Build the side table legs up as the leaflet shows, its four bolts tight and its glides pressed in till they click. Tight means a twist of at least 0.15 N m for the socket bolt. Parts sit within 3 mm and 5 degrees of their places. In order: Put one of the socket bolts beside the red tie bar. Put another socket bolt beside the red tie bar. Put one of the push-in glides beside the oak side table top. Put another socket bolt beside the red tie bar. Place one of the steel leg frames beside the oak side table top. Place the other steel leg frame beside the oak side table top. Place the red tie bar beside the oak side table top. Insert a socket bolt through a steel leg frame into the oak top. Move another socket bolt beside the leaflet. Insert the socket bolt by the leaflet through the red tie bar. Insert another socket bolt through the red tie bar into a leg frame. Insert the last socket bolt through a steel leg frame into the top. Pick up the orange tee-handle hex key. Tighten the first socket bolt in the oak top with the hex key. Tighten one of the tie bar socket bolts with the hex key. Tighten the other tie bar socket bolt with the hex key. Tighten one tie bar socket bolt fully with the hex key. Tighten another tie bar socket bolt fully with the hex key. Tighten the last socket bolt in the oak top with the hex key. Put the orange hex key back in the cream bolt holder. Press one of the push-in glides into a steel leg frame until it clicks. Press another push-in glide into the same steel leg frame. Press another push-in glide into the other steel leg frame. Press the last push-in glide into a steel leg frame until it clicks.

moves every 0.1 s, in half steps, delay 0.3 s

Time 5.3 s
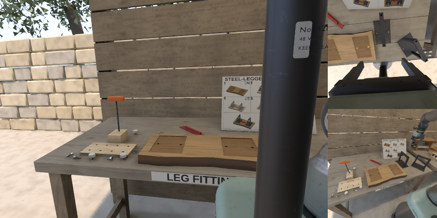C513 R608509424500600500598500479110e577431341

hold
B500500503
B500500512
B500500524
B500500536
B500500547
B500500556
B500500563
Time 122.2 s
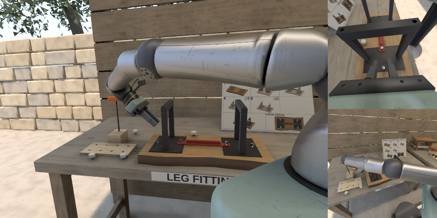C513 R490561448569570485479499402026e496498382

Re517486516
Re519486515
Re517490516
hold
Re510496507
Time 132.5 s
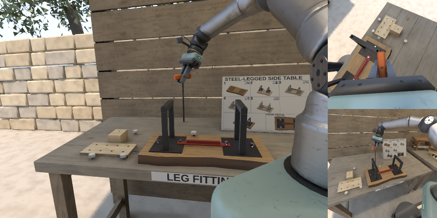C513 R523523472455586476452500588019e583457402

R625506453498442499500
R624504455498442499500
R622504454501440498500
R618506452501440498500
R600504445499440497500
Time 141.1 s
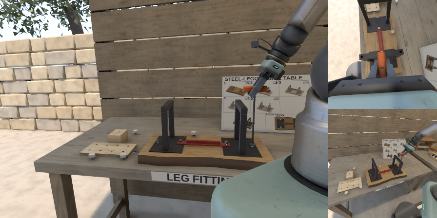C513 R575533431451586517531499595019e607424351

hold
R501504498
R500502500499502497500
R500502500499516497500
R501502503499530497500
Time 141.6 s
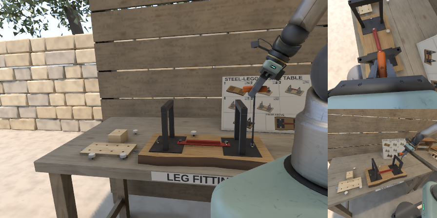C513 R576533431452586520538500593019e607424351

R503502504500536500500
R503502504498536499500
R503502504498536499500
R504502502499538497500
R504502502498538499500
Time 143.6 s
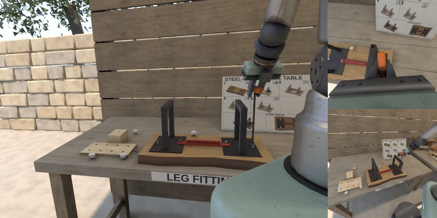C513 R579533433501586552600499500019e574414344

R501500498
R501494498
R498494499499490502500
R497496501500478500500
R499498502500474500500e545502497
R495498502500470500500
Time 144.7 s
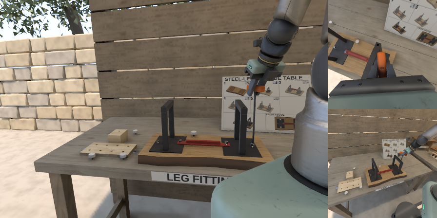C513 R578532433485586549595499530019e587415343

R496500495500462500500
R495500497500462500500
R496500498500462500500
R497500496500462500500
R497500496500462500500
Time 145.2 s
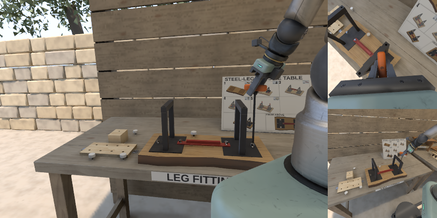C513 R577532432468586540578500563019e597418345

R497500496500464500500
R497500496500464500500
R496498495500462500500
R497498496500462500500
R498500495500462500500
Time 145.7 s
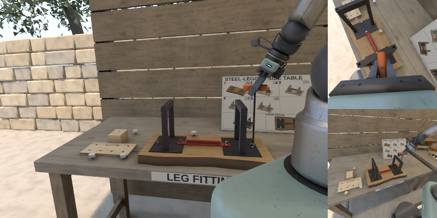C513 R576532431456586526550500586019e605422349

R498500495499462502500
R499500497500462500500
R500500496500462500500
R498500495500464500500
R498500495500462500500
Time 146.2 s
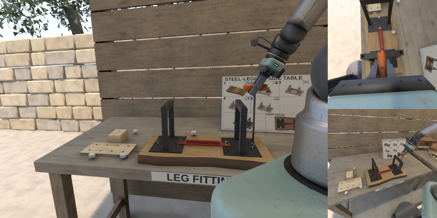C513 R576532430449586508515500599019e611427354

R500498496498462499500
R502498496498464499500
R500500496500462500500
R501500494500462500500
R500500496500462500500
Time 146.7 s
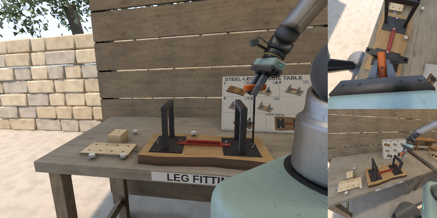C513 R576532429450586489478500598019e615432361

R502500496500462500500
R502500496500462500500
R503498495500462500500
R503498495500462500500
R502500496500464500500
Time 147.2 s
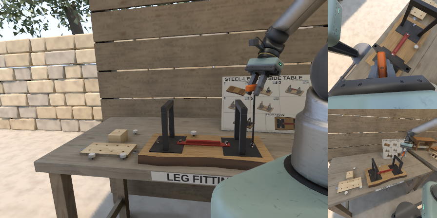C513 R576532427458586471444500583019e616437367

R504500497500464500500
R504500497498462499500
R504500497498462499500
R504500497500462500500
R504498497500462500500
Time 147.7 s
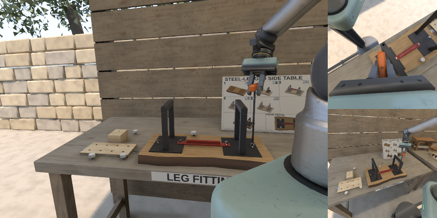C513 R577532426471586458418500558019e615441374

R505498498500462500500
R505500498500462500500
R505500498500462500500
R504500500500462500500
R504500500500462500500
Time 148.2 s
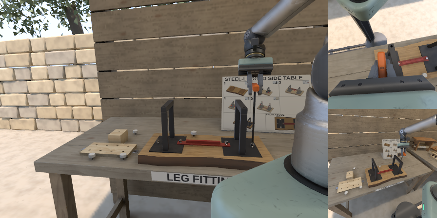C513 R578531426488586450403500524019e613443378

R504500500500462500500e497506510
R505498498500462500500
R504500500500462500500
R504498502500462500500
R504500502498464499500
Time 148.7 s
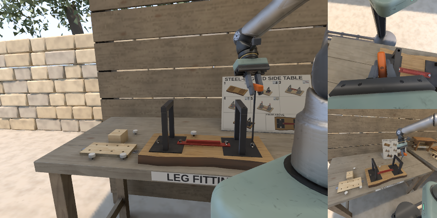C513 R580531426507586449401500487019e611445381

R504502500501478498500
R502506501
R500504500500500500500
hold
hold
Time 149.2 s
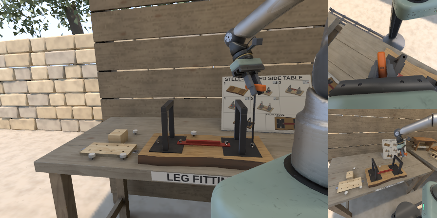C513 R581532426522586453409501459019e610444382

hold
R499502502
R499504502
R499506502
R500508500
hold
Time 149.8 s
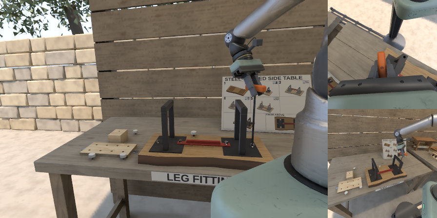C513 R580532426521586453409501459019e610445383

hold
R500504500
R500502500500502500500
R498502499500516500500
R496502498500532500500
R496502498500538500500
R496502500500538500500
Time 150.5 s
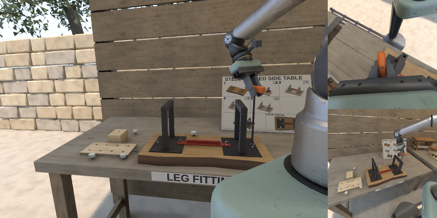C513 R580533426519585452407501464019e610445383

R496502500500538500500
R496502500502540501500
R496502500502540501500
R495502502501538498500
R495502502501538498500e514500487
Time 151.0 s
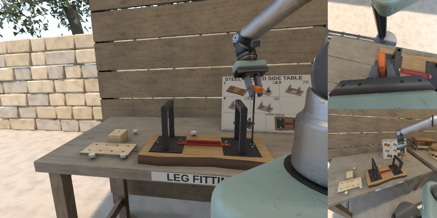C513 R579533426500586448400500500019e612445381

R496502503502538501500
R498502504502540501500
R496502503501540498500
R495502502501538498500
R496502503501538498500
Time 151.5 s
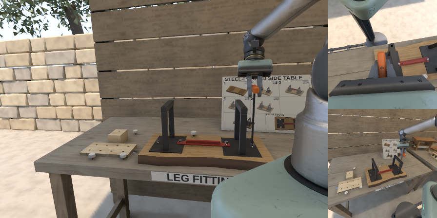C513 R577533426481586452407500536019e615444377

R498502504500538500500
R498504504500536500500
R499506502501522498500
R499508502
R500510500
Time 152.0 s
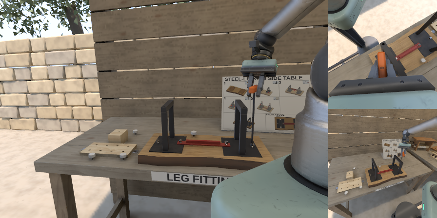C513 R576533427465586462426500567019e617441372

hold
hold
R502506501
R502502501501502498500
R500502500501516498500
R499502502501532498500
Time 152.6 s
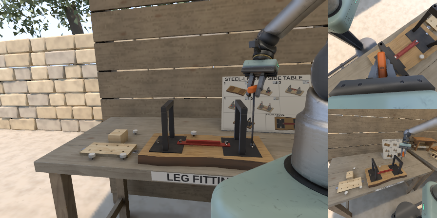C513 R576533427464586463428500569019e617441371

R498502504500538500500
R499502506500538500500
R497502505501538498500
R498502504501538498500
R500502504501538498500
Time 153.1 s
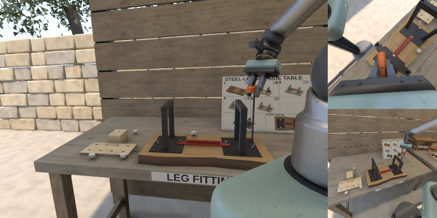C513 R576533428456586472447500585019e617437366

R500502504498538499500
R500502504498536499500
R500502504500536500500
R500502504500538500500
R500502504499538497500
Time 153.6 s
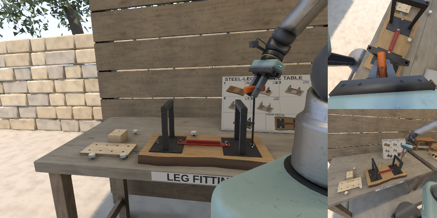C513 R575533429449586490481500598019e615432360

R500502504499538497500
R500502504498538499500
R502502505500538500500
R500502504500534500500
R499506502498520499500
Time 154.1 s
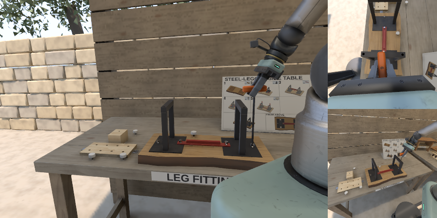C513 R575533431449586509518500598019e611427353

R499508502498506499500
R500510500
hold
hold
R498506499
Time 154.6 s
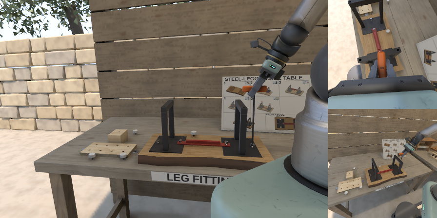C513 R576533431452586519538500593019e608425351

R498504499499502497500
R499502502498516499500
R501502503500530500500
R503502504500536500500
R503502504498538499500
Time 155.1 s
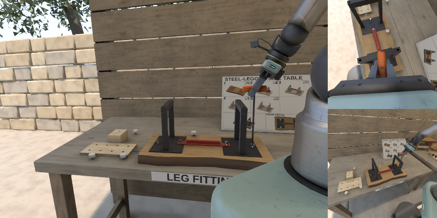C513 R576533432454586522543500590019e607424350

R503502504498538499500
R501502503498536499500
R501502503498538499500
R504502502498538499500
R504502502500536500500
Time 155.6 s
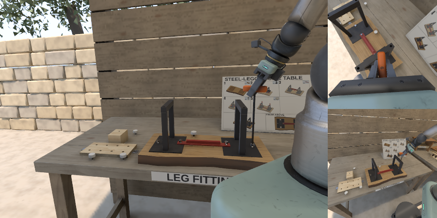C513 R577533433464586538572500569019e600420346

R504500502500538500500
R504500502500538500500
R504500502500538500500
R504500500500538500500
R504502500498536499500
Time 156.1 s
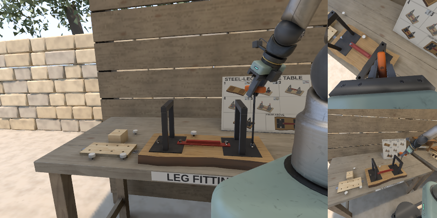C513 R578533433481586548592500538019e590416344

R503502499498530499500
R503502499500526500500
R503502499499524502500
R502502501500516500500
R500506500
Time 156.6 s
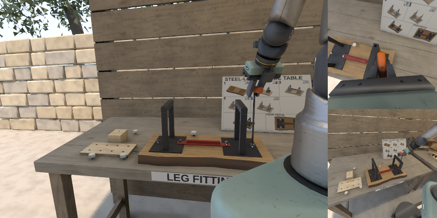C513 R579533433497586552600499507019e578414344

hold
hold
hold
R500500500
R500494500500498500500
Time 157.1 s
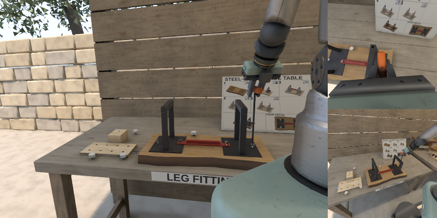C513 R579533433501585552600499500019e574414345

R497492501498488499500
R497496501498480499500
R497500501499476502500e545502497
R496498500501470503500
R496496500502464501500
R495498502500462500500
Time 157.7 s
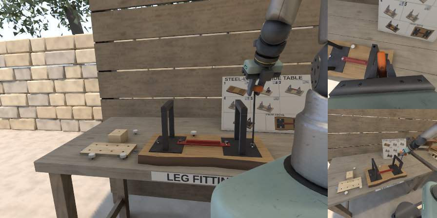C513 R579533433496586551600499510019e579414344

R496500500500462500500
R496500498500462500500
R496498498500462500500
R495500497500462500500
R495500497500462500500
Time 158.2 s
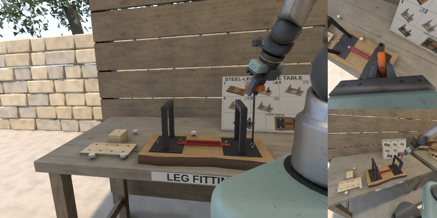C513 R578532433478586547590499543019e592417343

R496500495499462502500
R497500496499462502500
R497500496500464500500
R497500496500464500500
R497500496500462500500
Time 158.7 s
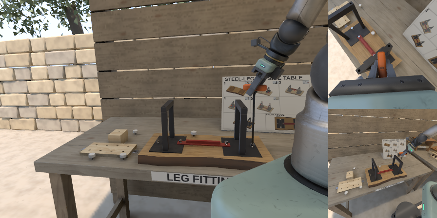C513 R576532432462586535568500573019e602420346

R497500496500462500500
R497500496500462500500
R497498496500462500500
R498498495498462499500
R498500495498462499500
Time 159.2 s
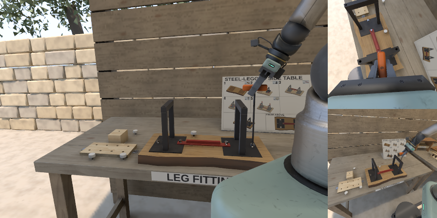C513 R576532431452586519537500593019e609425350

R500500496500464500500
R500500496500464500500e524522519
R498500495500462500500
R500500496500462500500
R500498496500462500500
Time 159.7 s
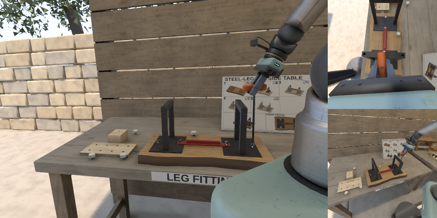C513 R575532430449586501502500600019e615430356

R500498496500462500500
R500500496500462500500
R500500496500462500500
R502500496500462500500
R503500495500462500500
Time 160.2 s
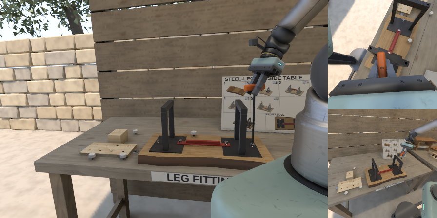C513 R575532429452586482465500594019e618436363

R503500495498464499500
R502498496500464500500
R504500497500462500500
R505500496500462500500
R504500497500462500500
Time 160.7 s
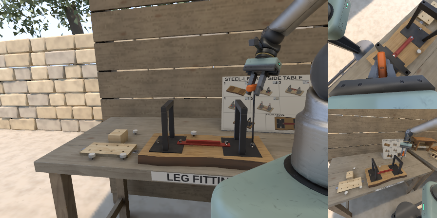C513 R576532427462586466434500575019e618440370

R504498497500462500500
R504500497500462500500
R504500497500462500500
R505500498498462499500
R505500498498462499500
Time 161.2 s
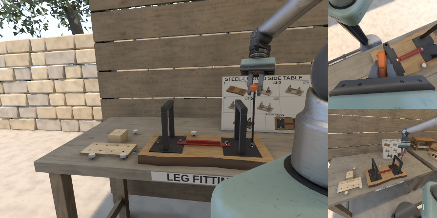C513 R577531426477586454411500545019e617444376

R505498498500462500500
R503498499500462500500
R503500499500462500500
R504500500500462500500
R504498500500464500500
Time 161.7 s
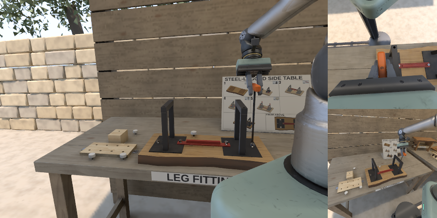C513 R579531426495586449400500510019e614446380

R504498500500464500500
R504500500500462500500
R504500500500462500500
R504502502500476500500
R502506501500492500500e504508505
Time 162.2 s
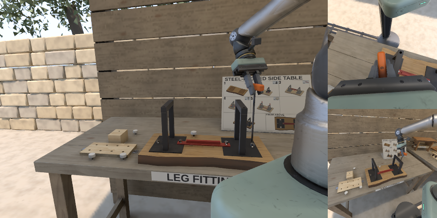C513 R580531426514586450404500473019e611446382

hold
hold
hold
hold
R501502498
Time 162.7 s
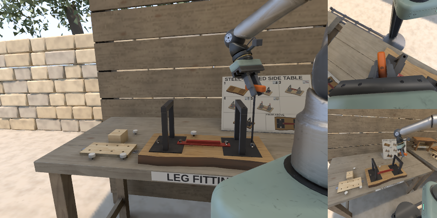C513 R580532426521586453409500459019e612447383

R503504495
R502506496
R500508500
R500506500
hold
hold
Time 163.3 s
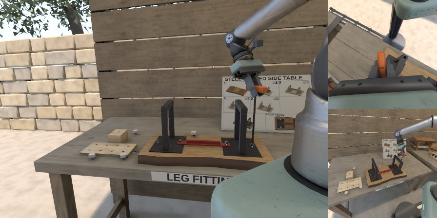C513 R581533425521586453409500460019e612447383

hold
R500502500500502500500
R498502499500516500500
R496502500500532500500
R496502500500538500500
R496502500500538500500
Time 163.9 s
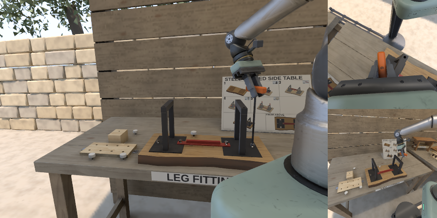C513 R580533425519586452407500464019e612447383

R496502500501538498500
R496504500501538498500
R496504500501538498500
R497502501500538500500
R497502501500540500500
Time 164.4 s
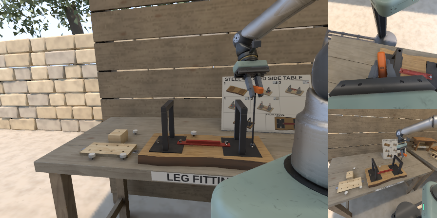C513 R579533425500585448400500500019e614447381

R497502501501540498500
R495502502501538498500
R496500503501538498500
R496500503501538498500
R496500503501538498500e510492481
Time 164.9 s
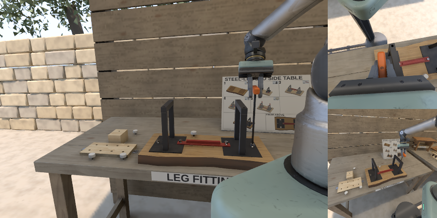C513 R578534426481586452407500537019e617445377

R498500504501538498500
R498500504501534498500
R498502504501520498500
R501504503
R502504501
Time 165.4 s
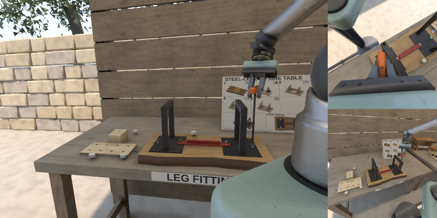C513 R577534426465586462426500567019e619442371

R502502501501500498500
hold
hold
R500500500501500498509
R499502502502500496500
R501502503509500491500
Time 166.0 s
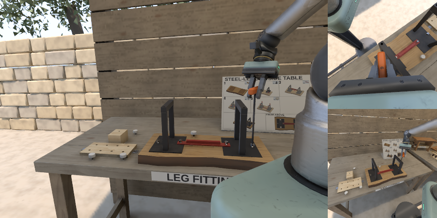C513 R577534426464586463428500569019e619442371

R503504504517500484500
R503504504519500481500
R504502505519500481500
R506502506522500480500
R504502505522500480500
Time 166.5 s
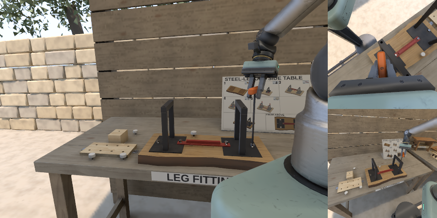C513 R577535427472591470428500569020e615437368

R504500505520500479500
R505500507519500481500
R506500506519500481500
R504500505519500481500
R501500503513500489500
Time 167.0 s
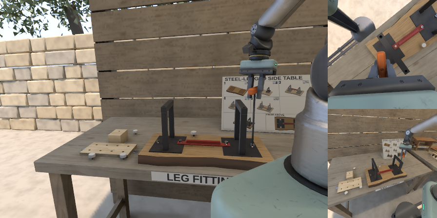C513 R578535428490599489428500569020e605428361

hold
hold
R500498500
R500498500500500500490
hold
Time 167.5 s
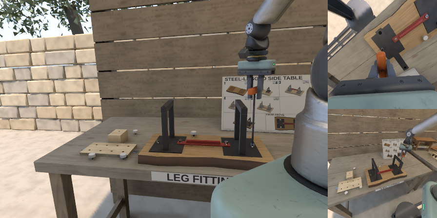C513 R579536429500600500428500569020e600424359

hold
hold
hold
hold
hold
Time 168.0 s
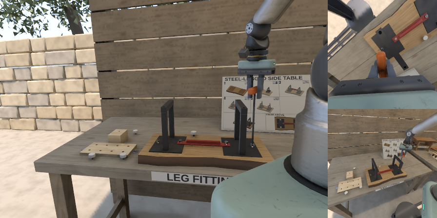C513 R579535429500600500428500569020e600424359

R502500501500544500500
R502500501500588500500
R502500501501600498500
R502500501501600498500
R502500501501600498500
R502500501501602498500e477494501
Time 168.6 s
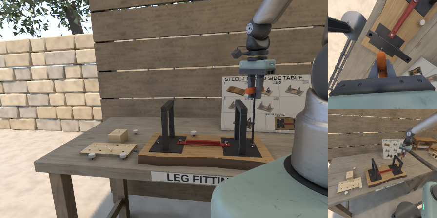C513 R579535429500600500473500596019e594422359

R500500500501602498500
R503500499501602498500
R501500498501600498500
R500500500501602498500
R500500500499602497500
